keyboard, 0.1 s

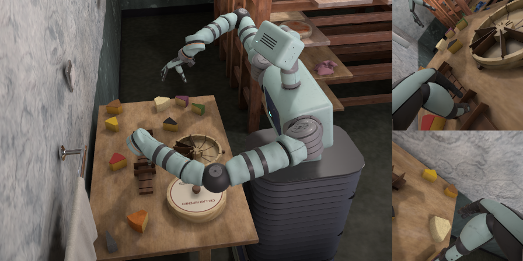R -115 902 1492, 0 100 0, -98 0 21, 81, tips 13 -10 103, 18 89 104, 3 90 105. L -194 1011 1092, -3 100 1, 1 1 -100, 7, tips 13 -26 105, 13 -54 106, 5 -38 61. Base. Camera 1098, -1 62 78, 100 2 0

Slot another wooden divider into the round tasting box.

L> a3 f9 s3 q1
